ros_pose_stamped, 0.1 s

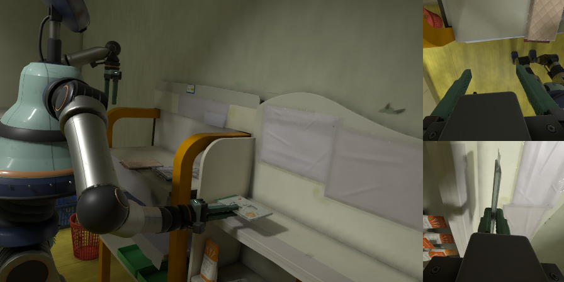R 450 -379 957, 98 -20 2, -3 -2 100, 8. L 370 405 1186, 0 0 -100, 0 -100 0, 80. Camera -192 -1009 1321, 63 75 -18, 78 -62 11
right_pose: {position: {x: 0.4500, y: -0.3794, z: 0.9570}, orientation: {x: 0.547, y: 0.434, z: 0.461, w: 0.548}}
right_gripper: {position: 0.0077}
left_pose: {position: {x: 0.3698, y: 0.4047, z: 1.1857}, orientation: {x: -1.000, y: 0.000, z: 0.000, w: 0.000}}
left_gripper: {position: 0.0800}

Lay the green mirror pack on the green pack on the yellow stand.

right_pose: {position: {x: 0.4624, y: -0.3651, z: 1.0066}, orientation: {x: 0.548, y: 0.413, z: 0.467, w: 0.557}}
right_gripper: {position: 0.0053}
left_pose: {position: {x: 0.3698, y: 0.4049, z: 1.1856}, orientation: {x: -1.000, y: 0.000, z: 0.000, w: 0.000}}
